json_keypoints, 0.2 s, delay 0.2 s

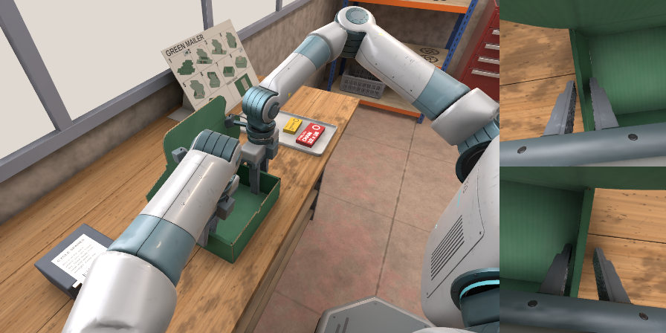R 560 -66 15, 0 1 -100, -2 -100 -1, 34. L 570 170 57, 20 0 -98, -2 -100 -1, 22. Base. Camera 295 458 606, 37 -65 -66, -87 -49 0
{"right": {"points": [559.6, -66.8, 134.6, 560.7, -38.8, 14.9, 559.4, -92.7, 14.4]}, "left": {"points": [546.2, 169.7, 174.7, 569.6, 149.0, 57.0, 570.4, 190.7, 57.2]}, "base": [0.0, 0.0, 0.000]}

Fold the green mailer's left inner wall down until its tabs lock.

{"right": {"points": [559.9, -66.5, 128.9, 560.8, -39.6, 8.9, 559.5, -93.6, 9.0]}, "left": {"points": [495.9, 170.6, 130.4, 557.9, 155.1, 27.8, 558.7, 183.8, 28.0]}, "base": [-0.1, -0.1, 0.000]}
